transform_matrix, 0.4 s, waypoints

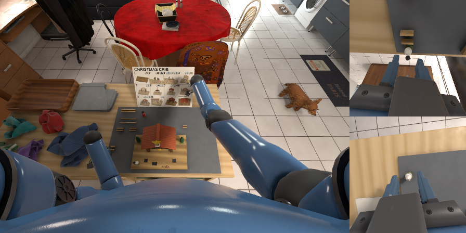R 663 -214 131, 3 -40 -92, -100 -8 0, 41. L 263 398 81, -34 6 -94, -19 -98 0, 37. Base. Head 0 60. Camera 97 0 910, 50 0 -87, 0 -100 0
right matrix: 0.072 -0.997 0.034 0.663 -0.912 -0.080 -0.402 -0.214 0.403 -0.002 -0.915 0.131; gripper: 0.041
left matrix: 0.923 -0.191 -0.335 0.263 -0.181 -0.982 0.062 0.398 -0.341 0.003 -0.940 0.081; gripper: 0.037
base: 0.000 0.000 0.000
head: -0.001 1.046

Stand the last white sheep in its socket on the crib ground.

left matrix: 0.923 -0.190 -0.335 0.248 -0.179 -0.982 0.063 0.401 -0.341 0.002 -0.940 0.037
